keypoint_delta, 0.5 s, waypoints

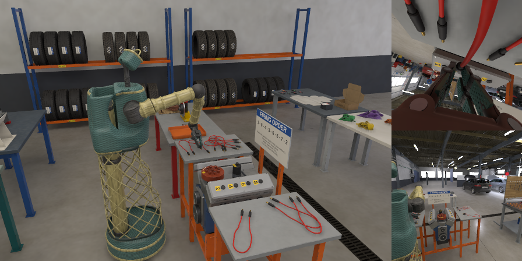R 29 1042 2294, 27 52 -81, 94 3 33, 15. Base. Camera 1128, 0 37 93, 100 1 0

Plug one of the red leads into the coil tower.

R368375547490548538461551529 B500500500
